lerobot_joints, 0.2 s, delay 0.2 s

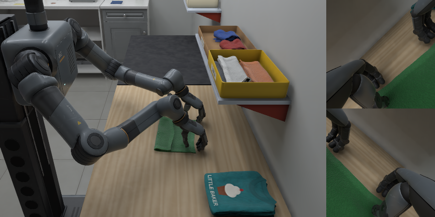R joints 37 35 -55 96 20 -69 61, 616 -87 27, -3 0 -100, 100 2 -3, 29, tips 16 24 124, 26 69 125, 6 69 125, -15 70 121. L joints 30 27 -40 91 19 -66 37, 635 101 24, -2 1 -100, -98 19 2, 28, tips 16 -25 124, 26 -69 125, 6 -69 124, -15 -70 121. Torso joints 680. Base. Camera 477 -1061 782, 1 86 -51, 100 -1 0
{"right_j1.pos": 37.1, "right_j2.pos": 35.1, "right_j3.pos": -54.8, "right_j4.pos": 95.7, "right_j5.pos": 19.9, "right_j6.pos": -69.5, "right_j7.pos": 61.2, "right_grip.pos": 30, "right_thumb_x.pos": 16.3, "right_thumb_y.pos": 24.0, "right_thumb_z.pos": 123.8, "right_index_x.pos": 25.6, "right_index_y.pos": 69.5, "right_index_z.pos": 124.8, "right_middle_x.pos": 5.6, "right_middle_y.pos": 69.4, "right_middle_z.pos": 124.8, "right_ring_x.pos": -14.6, "right_ring_y.pos": 69.7, "right_ring_z.pos": 121.0, "left_j1.pos": 30.1, "left_j2.pos": 26.6, "left_j3.pos": -40.2, "left_j4.pos": 90.8, "left_j5.pos": 19.0, "left_j6.pos": -66.4, "left_j7.pos": 36.9, "left_grip.pos": 29, "left_thumb_x.pos": 16.5, "left_thumb_y.pos": -24.6, "left_thumb_z.pos": 123.6, "left_index_x.pos": 25.6, "left_index_y.pos": -69.4, "left_index_z.pos": 124.6, "left_middle_x.pos": 5.6, "left_middle_y.pos": -69.3, "left_middle_z.pos": 124.4, "left_ring_x.pos": -14.6, "left_ring_y.pos": -69.7, "left_ring_z.pos": 121.4, "t1.pos": 680.4, "forward.pos": 0.0, "left.pos": 0.0, "turn_left.pos": 0.0}

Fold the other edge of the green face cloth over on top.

{"right_j1.pos": 36.8, "right_j2.pos": 35.0, "right_j3.pos": -55.0, "right_j4.pos": 95.2, "right_j5.pos": 19.6, "right_j6.pos": -69.0, "right_j7.pos": 61.3, "right_grip.pos": 30, "right_thumb_x.pos": 16.4, "right_thumb_y.pos": 23.7, "right_thumb_z.pos": 123.8, "right_index_x.pos": 25.5, "right_index_y.pos": 69.6, "right_index_z.pos": 124.8, "right_middle_x.pos": 5.6, "right_middle_y.pos": 69.5, "right_middle_z.pos": 124.7, "right_ring_x.pos": -14.5, "right_ring_y.pos": 69.8, "right_ring_z.pos": 120.9, "left_j1.pos": 30.1, "left_j2.pos": 26.5, "left_j3.pos": -40.3, "left_j4.pos": 90.3, "left_j5.pos": 18.8, "left_j6.pos": -65.9, "left_j7.pos": 36.9, "left_grip.pos": 29, "left_thumb_x.pos": 16.6, "left_thumb_y.pos": -25.1, "left_thumb_z.pos": 123.6, "left_index_x.pos": 25.5, "left_index_y.pos": -69.4, "left_index_z.pos": 124.6, "left_middle_x.pos": 5.6, "left_middle_y.pos": -69.2, "left_middle_z.pos": 124.4, "left_ring_x.pos": -14.5, "left_ring_y.pos": -69.8, "left_ring_z.pos": 121.3, "t1.pos": 680.4, "forward.pos": 0.0, "left.pos": 0.0, "turn_left.pos": 0.0}
